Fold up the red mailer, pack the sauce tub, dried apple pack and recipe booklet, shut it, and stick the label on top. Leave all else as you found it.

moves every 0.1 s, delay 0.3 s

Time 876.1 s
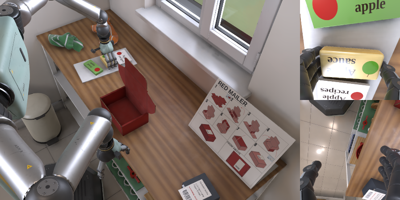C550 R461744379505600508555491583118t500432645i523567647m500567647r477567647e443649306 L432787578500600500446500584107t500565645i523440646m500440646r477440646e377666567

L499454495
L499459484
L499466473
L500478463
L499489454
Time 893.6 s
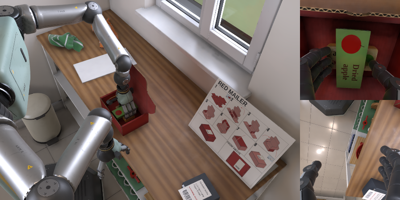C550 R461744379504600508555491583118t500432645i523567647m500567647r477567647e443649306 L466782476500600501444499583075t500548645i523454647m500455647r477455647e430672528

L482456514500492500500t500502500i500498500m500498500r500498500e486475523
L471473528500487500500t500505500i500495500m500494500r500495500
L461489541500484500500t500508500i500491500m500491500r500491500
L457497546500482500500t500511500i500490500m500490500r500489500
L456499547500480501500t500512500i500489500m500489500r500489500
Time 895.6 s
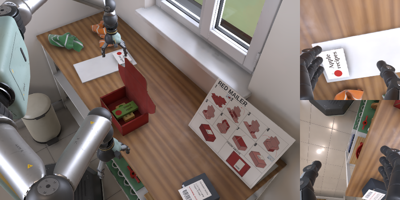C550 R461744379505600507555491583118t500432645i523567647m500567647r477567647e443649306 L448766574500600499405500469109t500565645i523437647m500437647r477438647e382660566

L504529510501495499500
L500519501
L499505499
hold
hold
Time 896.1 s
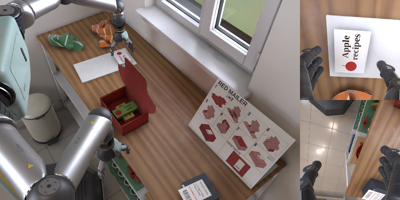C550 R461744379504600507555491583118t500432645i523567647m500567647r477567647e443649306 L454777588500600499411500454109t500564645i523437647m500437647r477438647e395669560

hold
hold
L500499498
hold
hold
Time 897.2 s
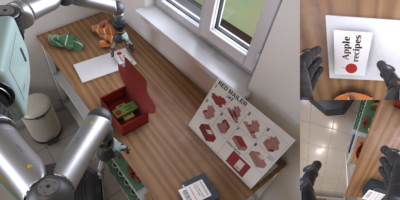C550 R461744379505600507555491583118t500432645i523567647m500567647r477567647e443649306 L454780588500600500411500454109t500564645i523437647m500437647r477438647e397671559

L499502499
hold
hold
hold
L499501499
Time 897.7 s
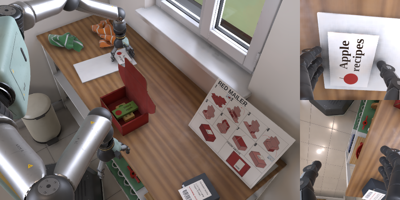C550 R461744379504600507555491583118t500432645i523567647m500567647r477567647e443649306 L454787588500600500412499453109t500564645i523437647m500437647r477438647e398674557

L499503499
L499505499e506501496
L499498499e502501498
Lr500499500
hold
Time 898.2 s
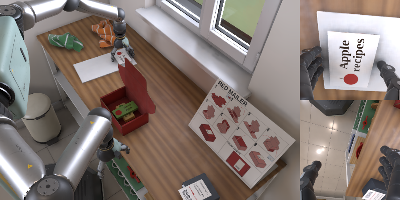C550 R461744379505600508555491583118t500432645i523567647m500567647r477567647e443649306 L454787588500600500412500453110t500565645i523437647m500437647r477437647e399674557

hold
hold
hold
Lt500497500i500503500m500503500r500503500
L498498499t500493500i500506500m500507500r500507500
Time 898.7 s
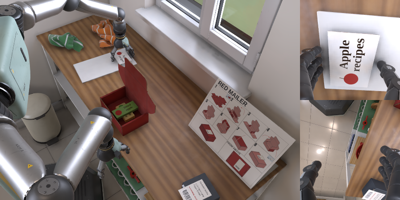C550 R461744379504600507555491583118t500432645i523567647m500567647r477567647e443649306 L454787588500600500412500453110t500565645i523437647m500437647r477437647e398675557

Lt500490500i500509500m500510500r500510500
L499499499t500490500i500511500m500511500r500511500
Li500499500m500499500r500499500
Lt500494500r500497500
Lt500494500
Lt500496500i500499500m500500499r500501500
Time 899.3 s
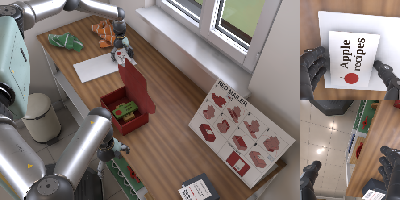C550 R461744379505600507555491583118t500432645i523567647m500567647r477567647e443649306 L454787588500600500412500453090t500555645i523447647m500447647r477446646e398675557

Lt500502500i500503500m500504500r500504500
Lt500499500i500506500m500506500r500506500
Lt500496501i500507501m500507501r500507501
hold
L498496499t500496500i500504500
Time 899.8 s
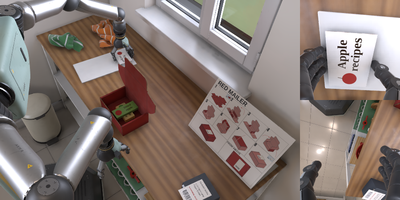C550 R461744379504600507555491583118t500432645i523567647m500567647r477567647e443649306 L454787588500600500412500453090t500551645i523444647m500444646r477444646e398675557

L498481499
L499463499t500496500i500504500m500504500r500504500
L498456497500503500500t500495500
L496457493500506500500t500494500i500504500m500504500r500504500
L492462482500508500500t500493500i500504500m500504500
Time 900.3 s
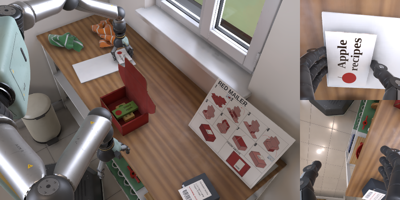C550 R462744379504600507555491583118t500432645i523567647m500567647r477567647e443649306 L454781588500600500412499453083t500549646i523449647m500449647r477449647e395670560

L488469470500510500500r500504500
L483481461500513500500i500504500m500504500e477488509
L480491455500515500500t500492500e480492507
L479495452500517500500m500504500r500504500e482495505
L479496451500517500500
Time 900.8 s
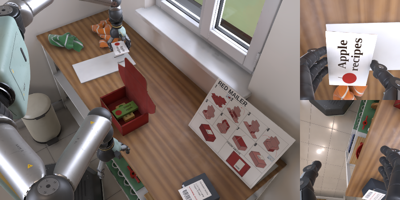C550 R461744379504600507555491583118t500432645i523567647m500567647r477567647e443649306 L450762578500600500406500466081t500549646i523450647m500450647r477450647e382660566

L479497451500518500500
L479498453499518500500
L482497453499518500500
L484497451500518501500
L488497451500517501500
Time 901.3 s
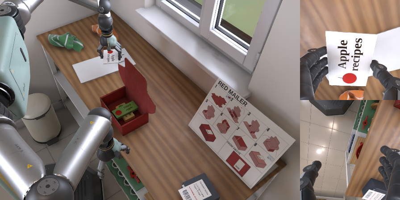C550 R461744379504600507555491583118t500432645i523567647m500567647r477567647e443649306 L439760552500600501400501498081t500549646i523450647m500450647r477450647e373659568

L491498449499518500500
L496499450499518500500e528500493
L500500450500518500500e537501489
L508499452500518500500e543502485
L514500454499518500500e546503480
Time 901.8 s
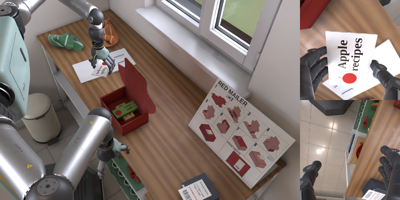C550 R461744379504600507555491583118t500432645i523567647m500567647r477567647e443649306 L432759525500600500405500532081t500549646i523450647m500450647r477450647e381660566

L522500457499517500500e547503476
L528500459499517500500e549496471
L531500460499518500500e549492466
L532500462500518499500e544494465
L532501463500515499500e539500464
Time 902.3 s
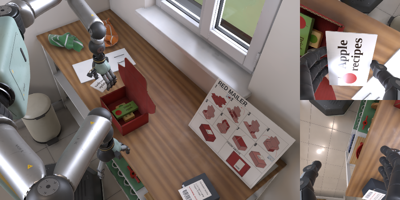C550 R462744379505600507555491583118t500432645i523567647m500567647r477567647e443649306 L440760500500600500422500562081t500549646i523450647m500450647r477450647e406660555

L530502466500511500500e532502467
L528504470499507500500e528504467
L525506475500504500500
L515503486
L503502496
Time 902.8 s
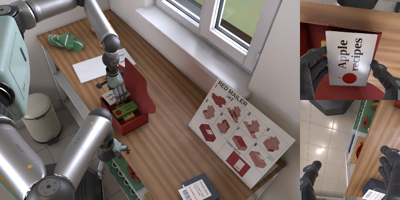C550 R461744379504600508555491583118t500432645i523567647m500567647r477567647e443649306 L458761480500600500442500581081t500549646i523450647m500450647r477450647e426660536

L499499501499500499500
hold
hold
hold
hold
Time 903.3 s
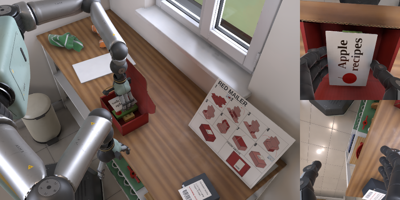C550 R461744379504600508555491583118t500432645i523567647m500567647r477567647e443648306 L464763475500600500444500583081t500549646i523450647m500450647r477450647e429661532

L499499501
L499499502
hold
hold
hold
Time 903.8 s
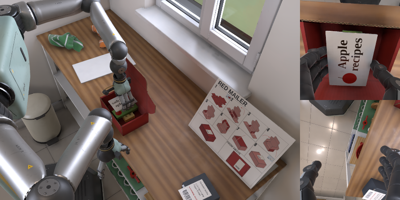C550 R462744379504600508555491583118t500432645i523567647m500567647r477567647e443648306 L464763475500600499444501583081t500549646i523450647m500450647r477450647e429661532

L502513503
L504527506500501500500
L502533505
L501532502
L499525501
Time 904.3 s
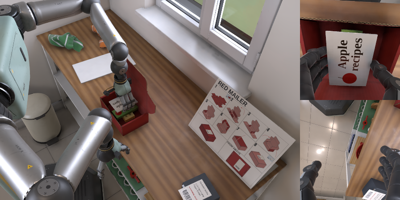C550 R461744379505600508555491583118t500432645i523567647m500567647r477567647e443648306 L465769476500600500444500583081t500549646i523450647m500450647r477450647e429664531

L498516501t500494500r500503500
Lt500498500i500501500m500501500r500501500
L499500500t500501500i500499500m500499500r500499500
hold
L499499500t500501500i500499500m500499500r500499500
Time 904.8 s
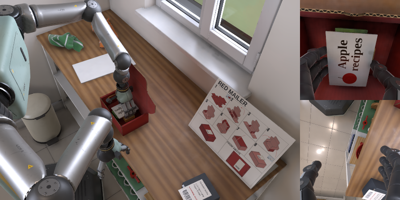C550 R461744379504600508555491583118t500432645i523567647m500567647r477567647e443648306 L466780477500600500444500583081t500549646i523450647m500450647r477450647e429671529

Lt500501500i500498500m500498500r500498500
Lt500503500i500497500m500497500r500497500
Lt500508500i500493500m500493500r500493500
Lt500510500i500491500m500492500r500491500
Li500494500r500494500
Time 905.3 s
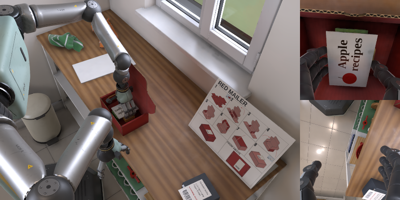C550 R462744379504600508555491583118t500432645i523567647m500567647r477567647e443648306 L466780477500600500444500583086t500552646i523448647m500448647r477448647e429671529

Lt500505499
Lt500503499r500499499
L499495501e502495499
L498477500e502485502
L495458499m500499500r500499500e498476509
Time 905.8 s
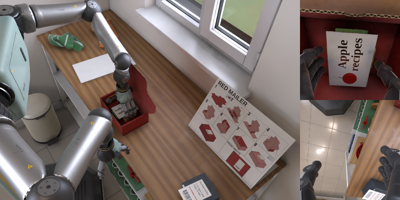C550 R461744379504600508555491583118t500432645i523567647m500567647r477567647e443648306 L466780477500600500444500583103t500561645i523440647m500440647r477440647e429671529

L489450502500497499500e493473515
L479453508500493499500e488475520
L464462515499490499500e476481530
Re502496502 L452471522498488498500e467480536
L448476525498487498500e463477536
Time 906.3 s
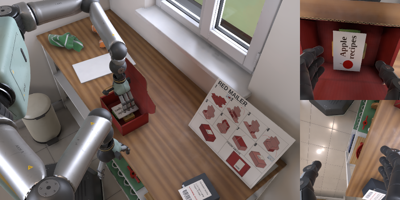C550 R461744379504600508555491583118t500432645i523567647m500567647r477567647e443649306 L461760478502600499440501580104t500562645i523440647m500440647r477439646e426659536

L445478525498485499500e457486536
L446477524497485498500e450491534
L449480522498486499500
L468487513499491500500
hold
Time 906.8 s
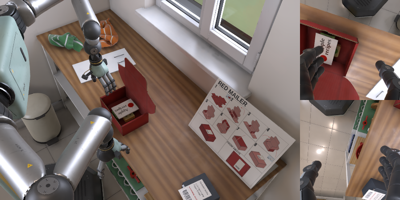C550 R461744379504600508555491583118t500432645i523567647m500567647r477567647e443648306 L433746490507600496422508562105t500562645i523440647m500439647r477439646e403650557

hold
hold
hold
hold
L497499500
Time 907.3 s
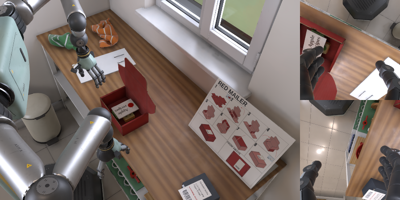C550 R462744379504600508555491583118t500432645i523567647m500567647r477567647e443648306 L426743494507600496417508555105t500562645i523440647m500439647r477439646e395649561

L497499500
hold
hold
hold
hold
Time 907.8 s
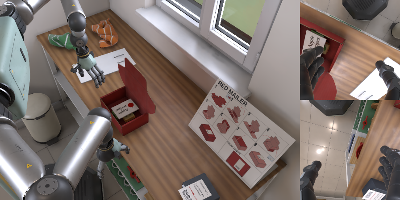C550 R461744379505600508555491583118t500432645i523567647m500567647r477567647e443648306 L425743494507600496417508555105t500562645i523440647m500439647r477439646e395649561

B498498503
B494492513
B488483527
B481474541
B476467553
B472461562
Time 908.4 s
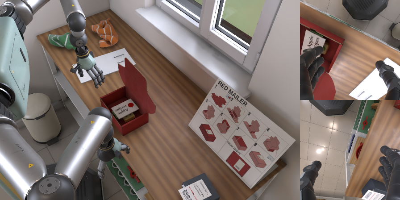C550 R462744380504600507553492584118t500432645i523567647m500567647r477567647e446648306 L422743494507600495416508553105t500562645i523440647m500439647r477439646e387649559

B469456569
B469455571
B469455572
B471457568
B472459564
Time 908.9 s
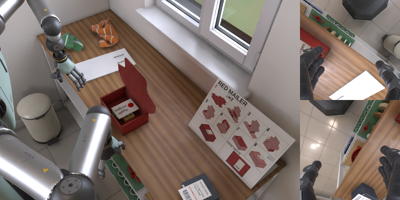C550 R459744382503600508533491594118t500432645i523567647m500567647r477567647e461648307 L395743483508600497406509533105t500562645i523440647m500439647r477439646e344649538

B475465556
B480473545
B486481532
B492489517
hold
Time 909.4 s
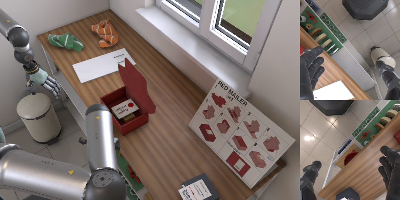C550 R456744383500600509509491599118t500432645i523567647m500567647r477567647e476648311 L370743466508600500401508509105t500562645i523440647m500439647r477439646e309649510

hold
hold
hold
hold
hold
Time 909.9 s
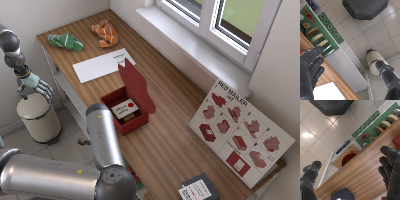C550 R456744384500600509505491600118t500432645i523567647m500567647r477567647e477648312 L366743464508600500400508505105t500562645i523440647m500439647r477439646e306649506

hold
hold
hold
hold
R509495511500489498500t500503500i500498500m500498500r500497500 L519496513502512499500t500496500i500502500m500502500r500503500
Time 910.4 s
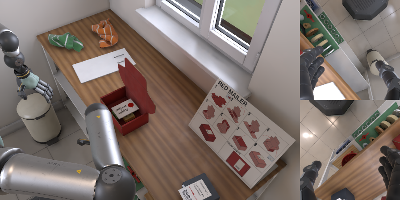C550 R456744384500600509505491599118t500432645i523567647m500567647r477567647e477648312 L366743463508600500400508505105t500562645i523440647m500439647r477439646e306649506

R520491523500478496500t500506500i500494500m500495500r500493500 L539492526504525499500t500493500i500505500m500506500r500507500
R525491528500475496500t500509500i500491500m500492500r500491500 L547491532505529499500t500490500i500508500m500509500r500510500
R526491528500475495500t500510500i500490500m500490500r500490500 L548491532505529499500t500490500i500510500m500511500r500511500e526490500
R524490527501474495500i500490499m500490499r500489500 L547490531505529498500i500510500m500511500r500511500e527489498
R523489526501474495500t500506500i500489500m500490500r500489500 L545490530505529498500t500494500i500511500m500511500r500511500e528492497
